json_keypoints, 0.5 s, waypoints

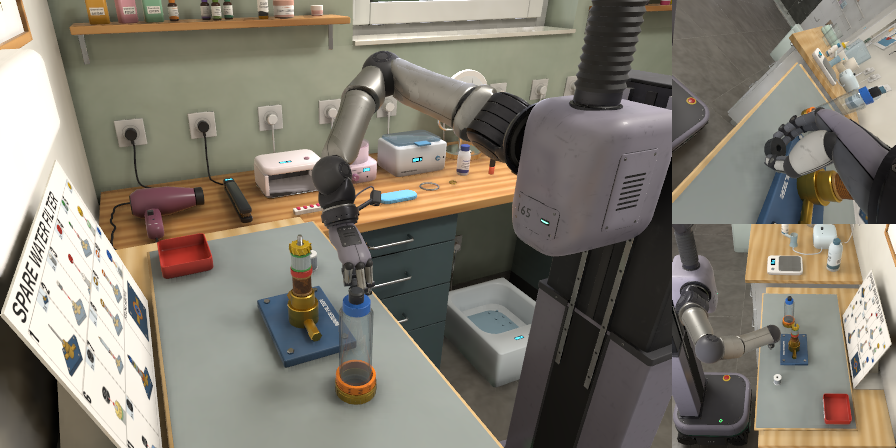R 361 -130 58, -1 0 -100, 6 100 0, 21, tips 12 22 104, 20 55 105, 5 56 105, -9 36 47. Base. Camera 652 501 533, -33 -83 -45, -93 37 -1
{"arm": {"points": [361.9, -130.0, 178.4, 360.1, -150.8, 58.5, 362.4, -109.7, 58.4], "thumb": [11.6, 21.5, 104.4], "index": [19.8, 54.5, 105.2], "middle": [5.5, 55.9, 105.4], "ring": [-8.7, 35.8, 47.3]}, "base": [0.0, 0.0, 0.000]}

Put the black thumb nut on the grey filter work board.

{"arm": {"points": [360.3, -130.0, 146.3, 359.2, -143.5, 26.3, 361.0, -117.1, 26.2], "thumb": [14.0, 42.4, 98.2], "index": [18.2, 43.7, 101.6], "middle": [4.9, 45.4, 100.6], "ring": [-8.6, 35.9, 47.3]}, "base": [0.2, 0.2, 0.000]}
